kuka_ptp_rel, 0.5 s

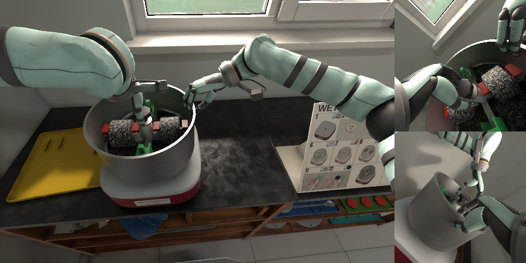R joints 82 53 -60 90 150 -65 -38, 504 -29 253, -4 37 -93, -11 92 37, 0, tips 13 32 104, 18 44 105, 4 44 105. L joints 115 61 -89 120 101 -94 126, 488 103 267, -2 -4 -100, -99 -17 2, 50, tips 13 -8 105, 18 -70 106, 3 -71 105. Torso joints 223. Base. Camera 156 -7 563, 66 -7 -75, -8 -100 1

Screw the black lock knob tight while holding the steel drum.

R: PTP_REL {A1 -0.08, A2 -0.16, A3 -0.09, A4 -0.07, A5 -0.12, A6 0.09, A7 -0.05}
R: GRIP(0.2)
L: PTP_REL {A1 16.21, A2 -16.49, A3 -19.40, A4 -14.73, A5 28.59, A6 -10.79, A7 41.28}
SET_torso({t1 1.0})
